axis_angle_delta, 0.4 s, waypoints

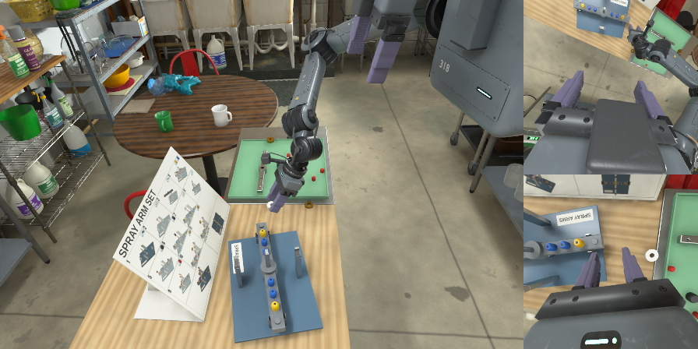R 472 -162 967, 50 3 -86, 4 -100 -1, 41. L 306 25 1454, 15 -13 -98, 1 -99 13, 94. Base. Camera 538 587 1687, -4 -78 -63, -99 12 -8

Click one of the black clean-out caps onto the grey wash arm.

right position: -7.8 -11.9 -1.9; rotation: -0.03 0.01 1.00 3.6
left position: 0.0 0.0 0.0; rotation: 0.94 -0.30 0.20 0.1
